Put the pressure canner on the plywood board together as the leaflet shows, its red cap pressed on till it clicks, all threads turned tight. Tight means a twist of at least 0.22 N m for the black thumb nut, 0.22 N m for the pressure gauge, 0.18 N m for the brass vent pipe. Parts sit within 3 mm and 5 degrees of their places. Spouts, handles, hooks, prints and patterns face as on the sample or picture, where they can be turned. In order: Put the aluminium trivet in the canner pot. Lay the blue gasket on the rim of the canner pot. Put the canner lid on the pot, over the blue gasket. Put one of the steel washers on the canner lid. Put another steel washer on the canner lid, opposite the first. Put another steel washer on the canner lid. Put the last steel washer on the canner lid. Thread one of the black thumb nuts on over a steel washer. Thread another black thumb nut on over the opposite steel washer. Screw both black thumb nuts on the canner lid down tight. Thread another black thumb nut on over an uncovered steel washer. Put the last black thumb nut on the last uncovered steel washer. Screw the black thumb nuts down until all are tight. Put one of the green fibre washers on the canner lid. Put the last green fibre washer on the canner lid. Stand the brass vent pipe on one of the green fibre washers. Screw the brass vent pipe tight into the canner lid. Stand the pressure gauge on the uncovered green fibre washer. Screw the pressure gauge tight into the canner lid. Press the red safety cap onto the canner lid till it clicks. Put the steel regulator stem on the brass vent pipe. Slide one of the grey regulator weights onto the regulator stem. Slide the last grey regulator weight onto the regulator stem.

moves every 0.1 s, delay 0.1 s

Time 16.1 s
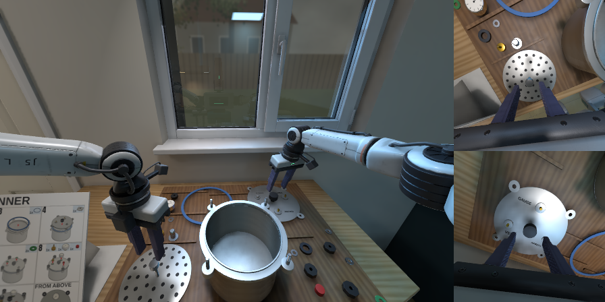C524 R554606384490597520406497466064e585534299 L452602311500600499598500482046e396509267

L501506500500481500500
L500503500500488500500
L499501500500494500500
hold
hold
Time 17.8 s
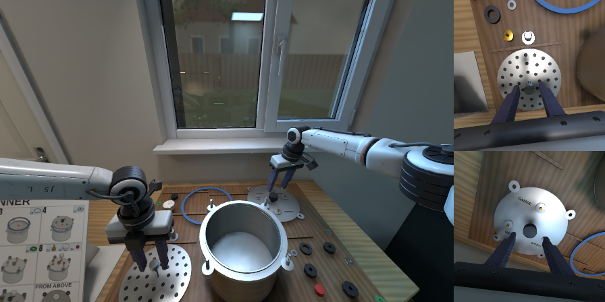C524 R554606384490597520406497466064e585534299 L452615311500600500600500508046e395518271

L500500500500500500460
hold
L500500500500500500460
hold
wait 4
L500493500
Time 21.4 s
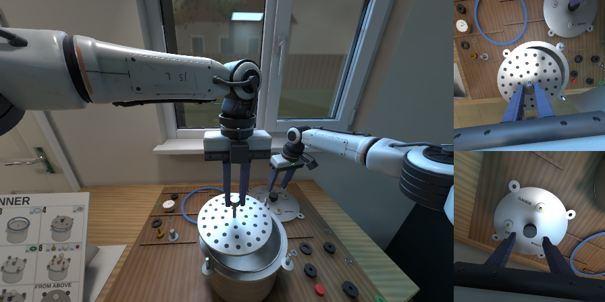C524 R554606384490597520406497466064e585534299 L506568320500600500600500508023e443500279

L511502501
L513503501
L512504502
L507509501
L502517500
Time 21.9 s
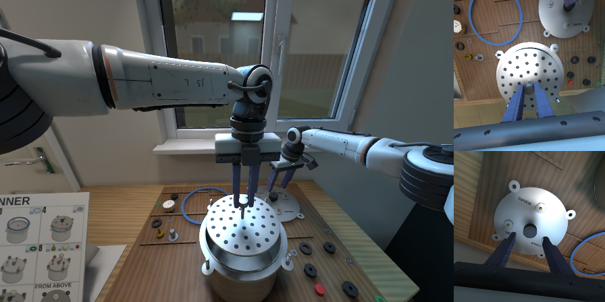C524 R554606384490597520406497466064e585534299 L511570321500600500600500508023e448502280

L500529500
L500540500
L500545500
L500546500
L500546500
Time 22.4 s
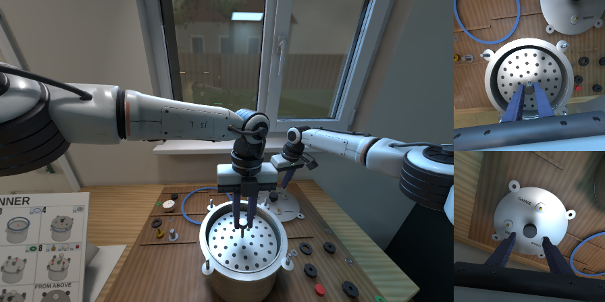C524 R554606384490597520406497466064e585534299 L512590321500600500600500508023e448509284

L500544499
L500537499e504514506
L500527500e504510504
L500517500e501507502
L500511500e501505501
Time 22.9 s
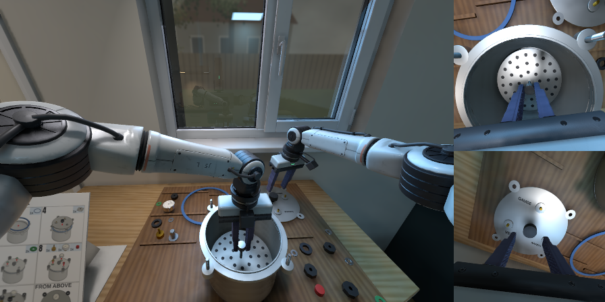C524 R554606384490597520406497466064e585534299 L512611321500600500600500508023e449518288

hold
L500500500
hold
hold
L500500500500500500523
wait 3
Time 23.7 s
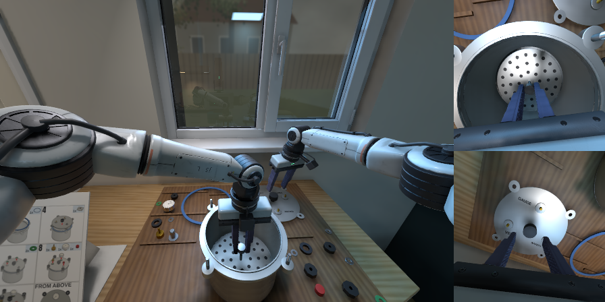C524 R554606384490597520406497466064e585534299 L511613321500600500600500508024e449519288

hold
hold
L500496499
L500488500
L500477500
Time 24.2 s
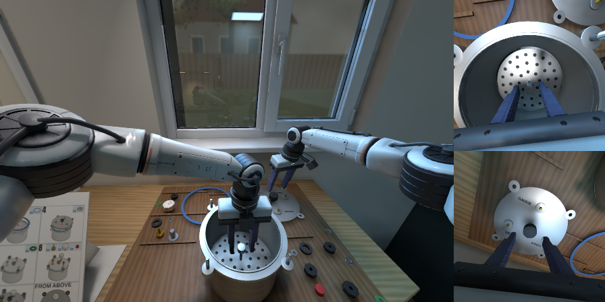C524 R554606384490597520406497466064e585534299 L512611321500600500600500508046e449519288

L500466500
L499464501500496500500
L496470503500489500500
L487475511500482500484
L473476522500476500500
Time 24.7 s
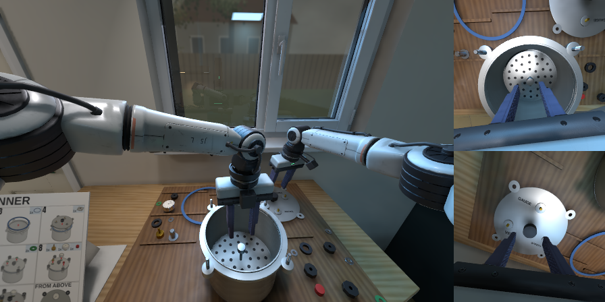C524 R554606384490597520406497466064e585534299 L510595322500600500598500520046e447511285

L462479531500475500500
L457485535500478500500
L454490537500480500500
L453494538500482500500
L453499538500481500500
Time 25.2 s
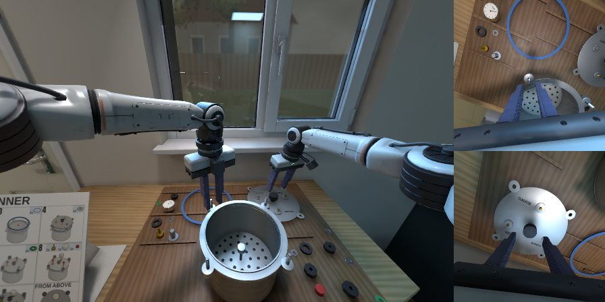C524 R554606384490597520406497466064e585534299 L488585341501600500580499559030e438510285

L455504537500477501500
L462511531500475501500
L475519521501476501500
L487525512501481501500
L495528505501490500500
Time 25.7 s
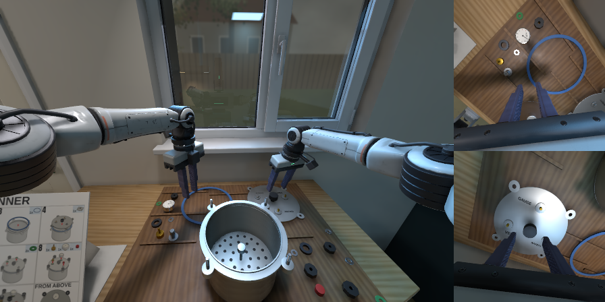C524 R554606384490597520406497466064e585534299 L468592357500600500548500588030e436519288

L500536501501497500500
L500545500
L501543500500500500500
L501531500
L500517500
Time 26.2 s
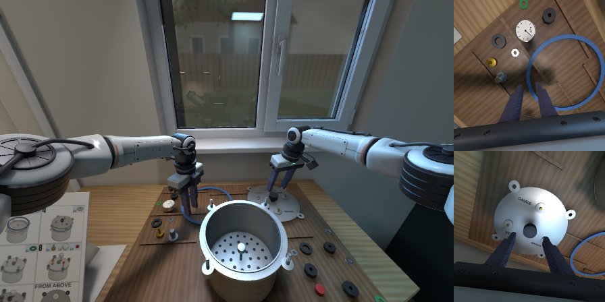C524 R554606384490597520406497466064e585534299 L467613357500600500543500590030e434528291

L500506500
hold
hold
hold
L500505500
L500512499
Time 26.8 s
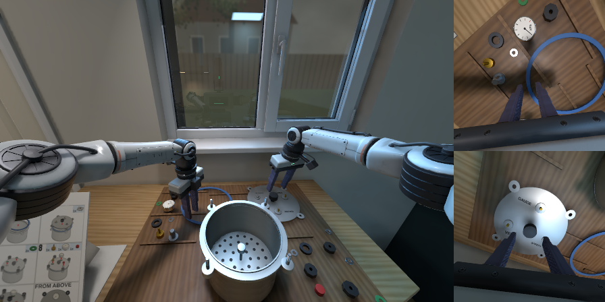C524 R554606384490597520406497466064e585534299 L467615357500600500543500590030e434530292

L499517498
L499519498e497515503
L499516499500499501500e498515503
L500510500e499510502
L500504501500500500500
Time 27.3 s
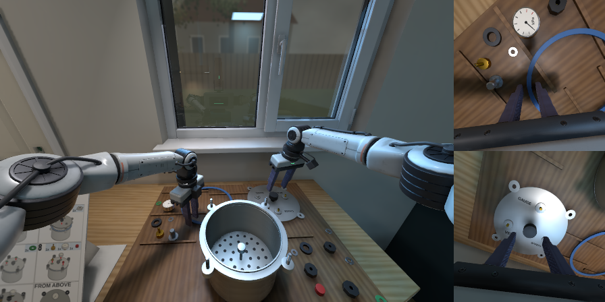C524 R554606384490597520406497466064e585534299 L467624356499600500542500591030e434536292

L500502500
hold
L501499500500500500470
hold
L500500500
hold
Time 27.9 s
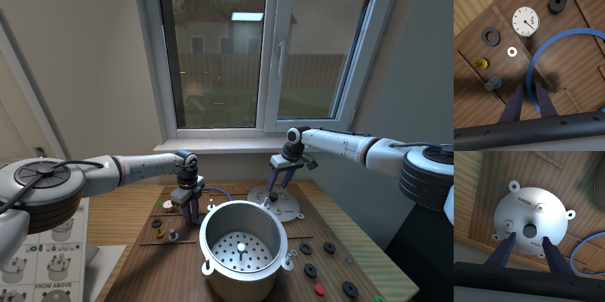C524 R554606384490597520406497466064e585534299 L467625357499600500542501591030e434538293

hold
hold
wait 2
L500492500
L500481500
L500464500
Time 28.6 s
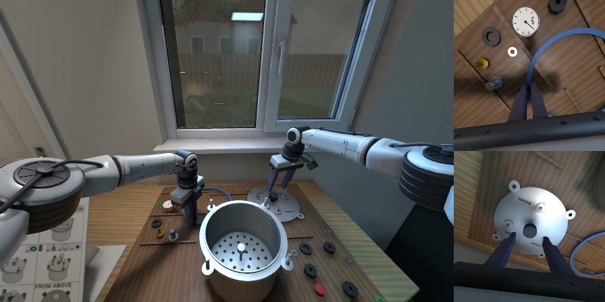C524 R554606384490597520406497466064e585534299 L467623357499600500542501591010e433535292

L500450500
L499442500
L500443499
L500452500500501500500
L501462499500503500500
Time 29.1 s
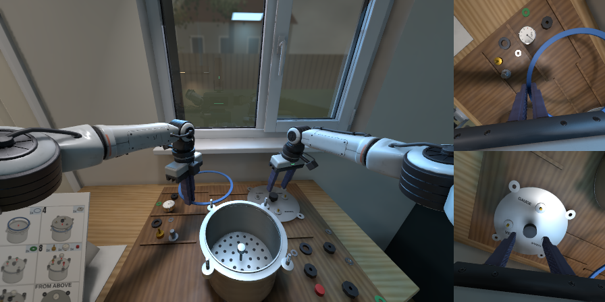C524 R554606384490597520406497466064e585534299 L467597357500600500542500591010e433524290

L503469493500511500500
L508474484500520500500
L516480469500525500500
L523486455499525500500e481474484
L526493447499522500500
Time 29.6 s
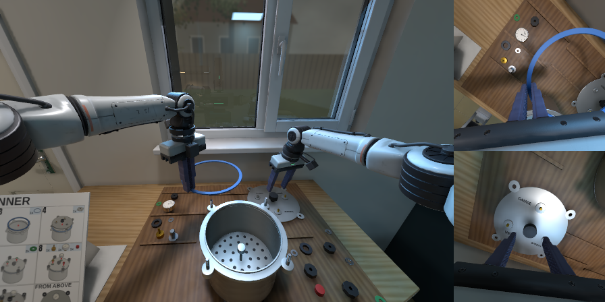C524 R554606384490597520406497466064e585534299 L471580349499600500565500576010e430514286

L526499446499519500500
L524502450499518500500
L521503457499519500500
L514503473499516499500
L507502488499512499500
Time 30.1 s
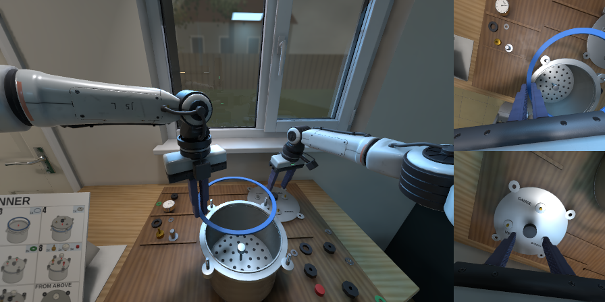C524 R554606384490597520406497466064e585534299 L484579321498600501590501544010e424504279

L502502496
L501501499500501500500
hold
hold
hold
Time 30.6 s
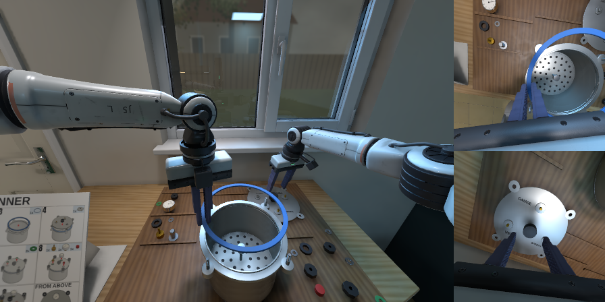C524 R554606384490597520406497466064e585534299 L486580318499600500594501534010e423505279

R499508501 L499502495
R499517501 L499503488
R498525502499500500500 L499504486500500499500
R497527502499500501500 L499504487
R497522502 L499506492
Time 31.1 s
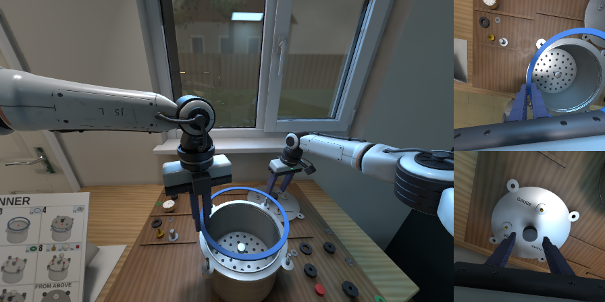C524 R554613385490598520406497466064e584538300 L486581314499600501594500535010e421504278

R500513502 L500508497
R500506501 L500511500
R500502500500500500460 L500512500
R500500500500500500460 L500513500
R500500500500500500460 L500512500
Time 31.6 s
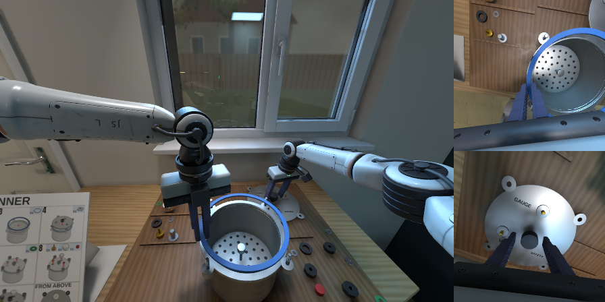C524 R553620385489597519406496466064e582542301 L486587312500600500594500535010e420506279

L500511500
R500500500500500500460 L500509500
R500500500500500500490 L500505500
R500500500500500500490
R500500500500500500490
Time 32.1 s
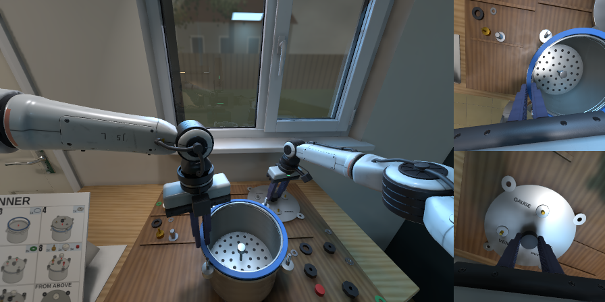C524 R553620385489597519406496466039e582542301 L486591312500600500594500535010e420508280

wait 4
R500492500500499500500 L500501500500500500520
R500482499500497500500
R499464497501487500500
R499452494501476500500e505478496
R499445491501469500500e501476497
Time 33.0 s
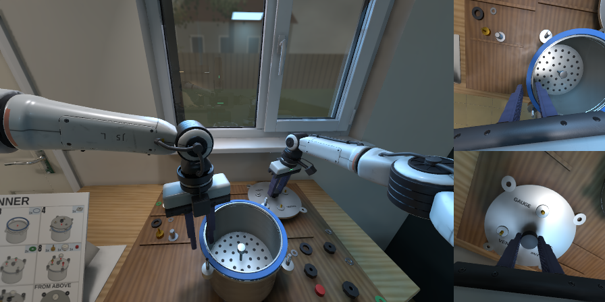C525 R553610383486598517412496452039e583539300 L486591312500600500594500535030e420507279

R497444489501467500500e497479498 L500498500
R494448487501466500500e493483499 L498494500499501500500
R492453485501466499500e488483500 L495490502498501499506
R490456483501466499500e485483500 L485492509497500499500
R488459482501465500500e482485500 L472496516496500499500
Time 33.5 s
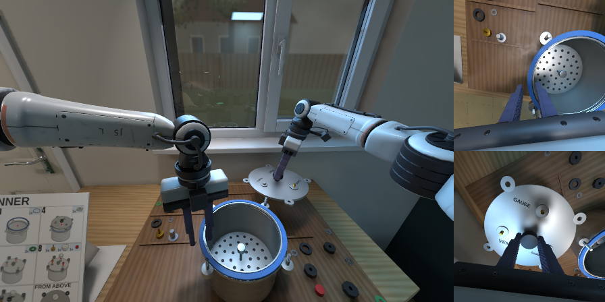C524 R551584376479598506460497409039e581529299 L484589313500600498594500534030e419507279

R486463480501465500500e481485501 L461502523496500498500
R485466479500466500500e480486498 L454507528497500498500
R483469477500466500500e482487497 L452510529497500499500
R481473477501467500500e486488497 L452512529498500499500
R482478478501470500500e490489497 L452513530498500500500
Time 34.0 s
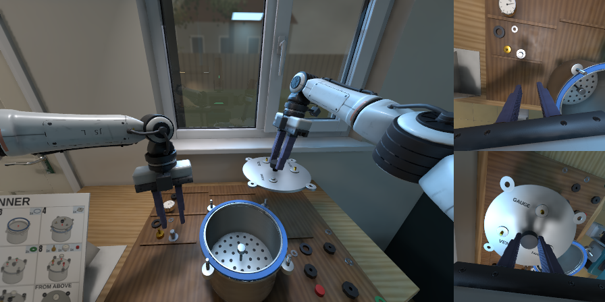C524 R542566365480598492526498403039e571522299 L461592327504599490594500534036e408515279

R483481479500473500500e492490496 L452513530498500500500
R481483477500474500500e496490495 L453513529498500499500
R479484475500473500500e499491495 L454514529498500499500
R478487473500470500500e499493496 L456515527498500500500
R478491473500467501500e498494496 L461515524498500500500
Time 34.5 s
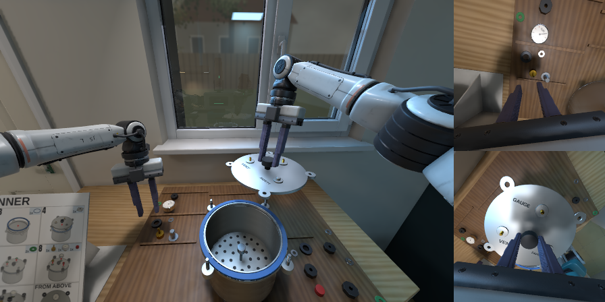C524 R532558352487598484573498432039e568516297 L434600344506599485594500534036e406526282

R481499475499466501500e498498497 L474513516497500499500
R484504478499467501500 L486509509497500499500
R489511481500467501500 L495504504
R492518484500466500500e504506501 L499501501
R495523487500468500500e504508502
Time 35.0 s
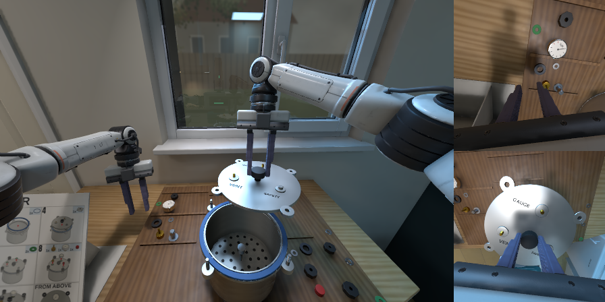C524 R523562340499598479600499492039e568516297 L423605350508598480594500534036e415535288

R498525490500471501500e506511504
R500520495499478501500e505510502
R501512497499487500500e502506501
R500504498500495500500e501502500
R500498499500499500500e499499500 L500500500
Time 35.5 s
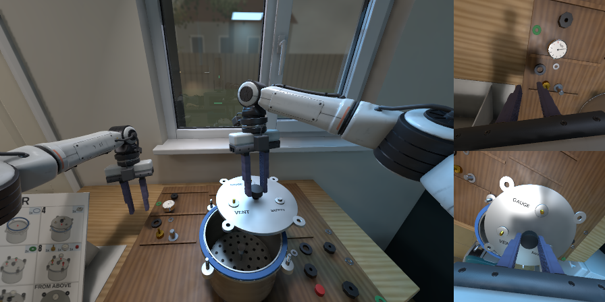C524 R522574336507598481594500534039e571521299 L423604350507598481594500534036e415535288

Re498498500
hold
hold
hold
R500497500
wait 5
R500496499
hold
R500496499
hold
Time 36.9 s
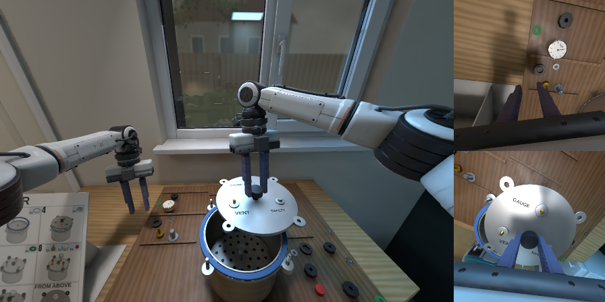C524 R522574336507598480594500534039e571521299 L424605350507598481594500534036e415535288

hold
R497497495
R493497490
R488498482500501500500
R484499476499501500500
R483499473499501500500e500496499
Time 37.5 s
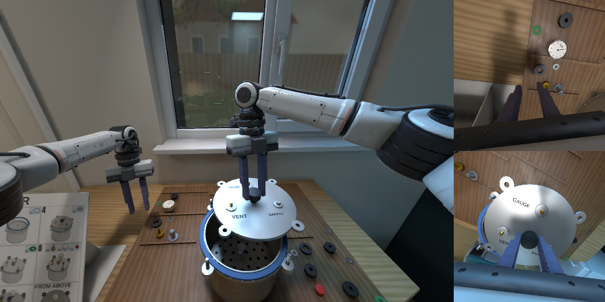C524 R519574332507598481594500533039e572521299 L424605350507598481594500534036e415535288

R483499475499501500500e500495498
R488498481499501500500e499497499
R492499488e499499499
R496501494
R499504498
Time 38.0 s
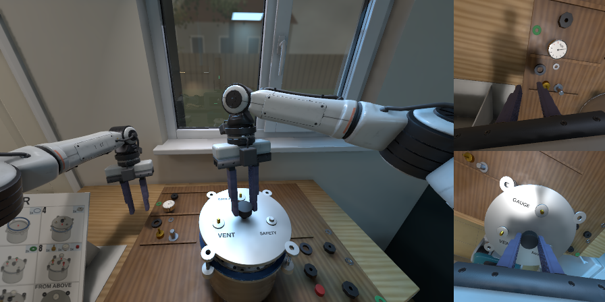C524 R512575320507598479595500532039e572520298 L424605350507598481594500534036e415535288

R500506500
R500505500
R500501500
hold
hold
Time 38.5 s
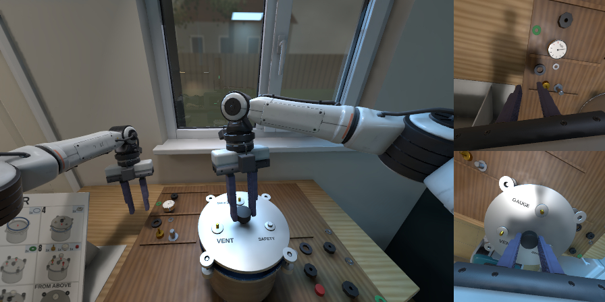C524 R512579320507598479595500531039e573521299 L424605350507598481594500534036e415535288

hold
R501498500499501502500
R502500500498501503500
R502504500498501502500
R500506500
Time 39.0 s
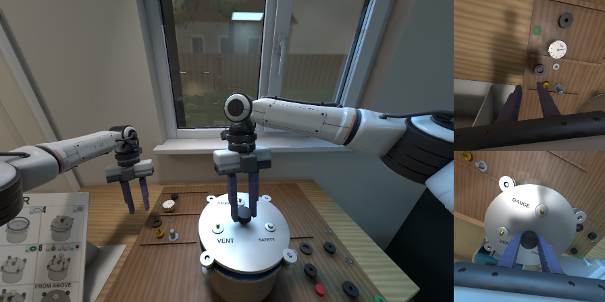C524 R512580320504597478595503530039e574523299 L424605350507598481594500534036e415535288

R500507500
R500506500
R500503500
hold
hold
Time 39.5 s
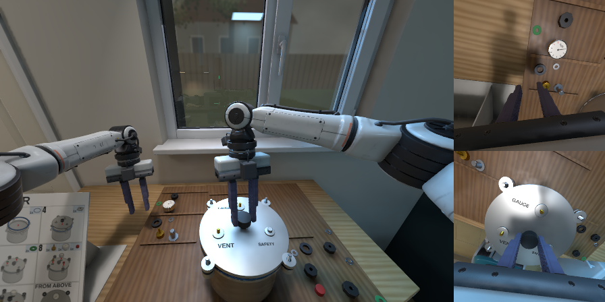C524 R512584321505597478596502530039e575525300 L424605350507598481594500534036e415535288

R501499500
R500497500500500500500
hold
hold
hold
R500500500500500500525
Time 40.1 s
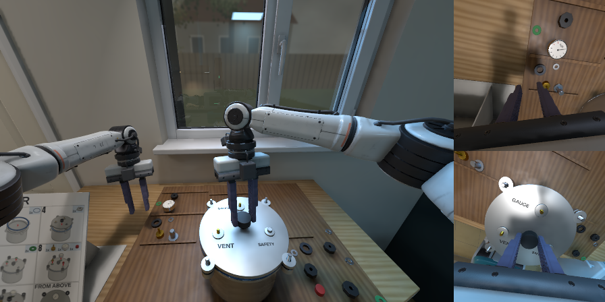C524 R512584321505597478596502529039e574525300 L424605350507598481594500534036e415535288

hold
hold
hold
hold
hold
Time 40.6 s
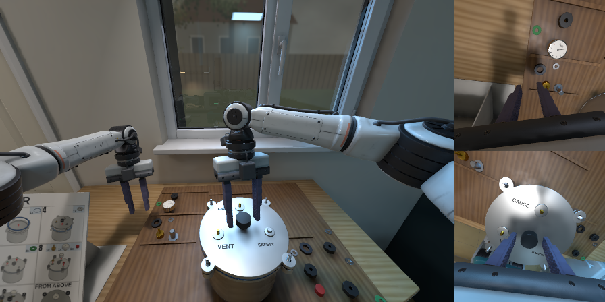C524 R512584321505597478596501529064e574525300 L424605350507598481594500534036e415535288

R500500499
R501495499499500501500
R501488500499500502500
R501486501501504501500
R502487501502510500472
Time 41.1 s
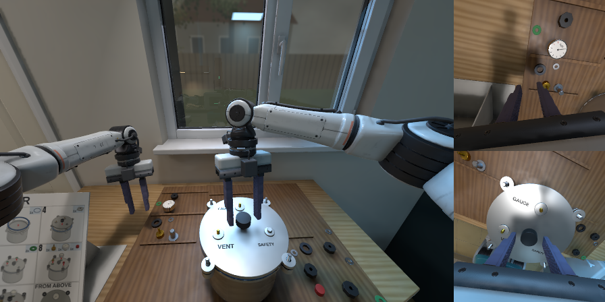C524 R512581321504597477596503529064e575524300 L424605350507598481594500534036e415535288

R509489503503519500500
R518493505504527500500e528492490
R532499506504531500500e539494486
R545504507504531499500e546499482
R552509508504531498500e548503478
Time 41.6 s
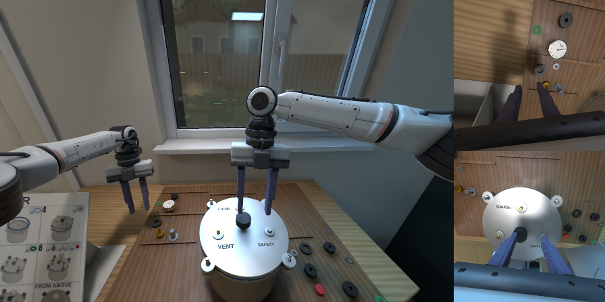C524 R521577323496599484599503489047e587521295 L424605350507598481594500534036e415535288

R553512507504531497500
R548516506504532497500
R541519506503532496500
R533523505503533495500
R525527504503533495500e514505489 L500500500
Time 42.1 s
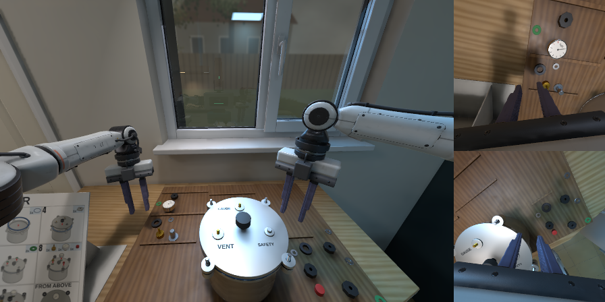C524 R547585327494600495575502434036e610525283 L423605350507598481594500534036e415535288

R516526502502529496500e507502494
R509524502501524496500
R503527501500515497500
R500532500500506499500
R500539500
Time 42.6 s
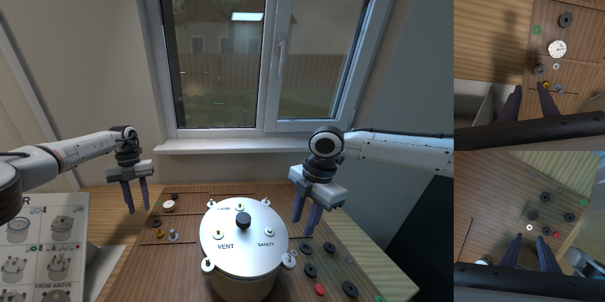C524 R556599328500600500535500406036e614528281 L424605350507598481594500534036e415535288

R501545500
R500538500e499513504
R499524500e498506503
R500511500
hold
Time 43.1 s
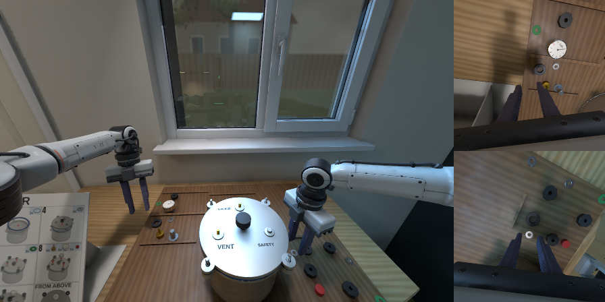C524 R556619328500600500534500406036e614535283 L424605350507598481594500534036e415535288

hold
R500500500
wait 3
R500500501
hold
hold
R500505499
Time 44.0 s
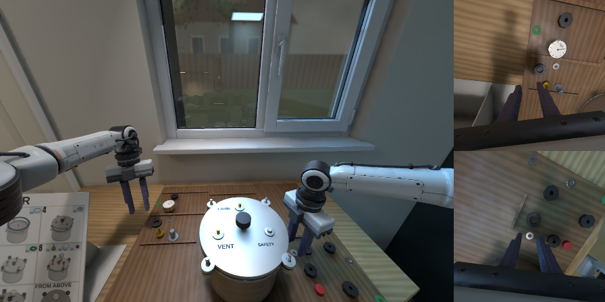C524 R556620328500600500534500406036e614536283 L424605350507598481594500534036e415535288

R500510499
R500513499
R499514500
R500512500
R500508500
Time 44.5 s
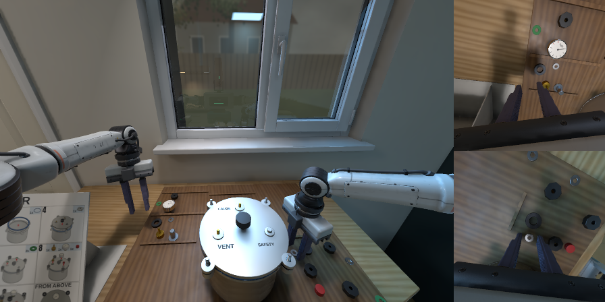C524 R556625328500600500534500406036e613538284 L424605350507598481594500534036e415535288

R500503500500500500500
hold
hold
R500502500500500500464
hold
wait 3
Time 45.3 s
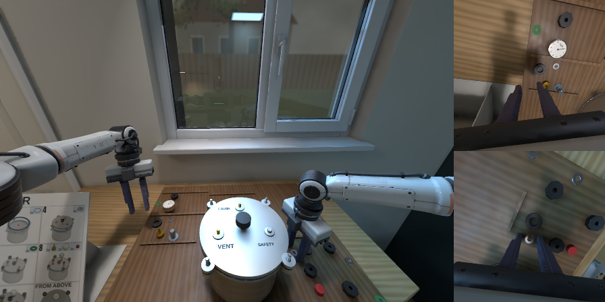C524 R556627328500600500534500406036e613539284 L424605350507598481594500534036e415535288

hold
hold
hold
R500494499
R500485499500498500500
R499468499500490500500
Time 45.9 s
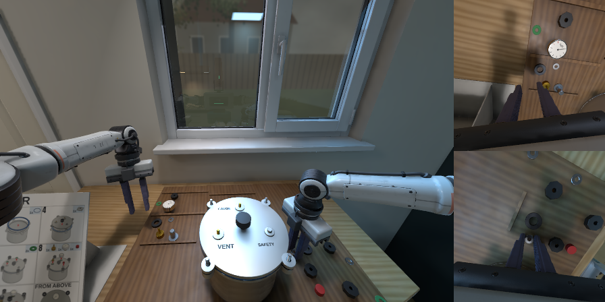C524 R555625328500600500534500406021e613538284 L424605350507598481594500534036e415535288

R498455497499482500500e502482495
R496448494500476500500e501478494
R493446489500472500500e500478494
R488448482499470499500
R484453477499469499500
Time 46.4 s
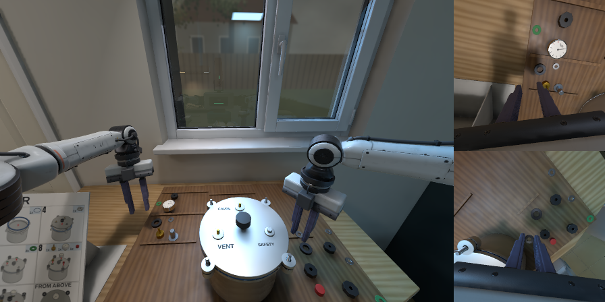C524 R553599324500600500570500428021e615529281 L424604350507598481594500534036e415535288

R481463472500469500500
R479471468499471500500
R476477464499475500500e492485501
R474482463499478500500
R477490467499477500500
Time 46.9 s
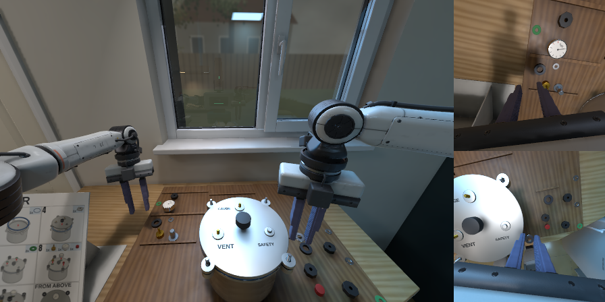C524 R541581306501600501597499475021e612521280 L424604350507598481594500534036e415535288

R482498474499477501500
R490504486499482501500
R496506495499488501500
R499505499
R500502500500499500500
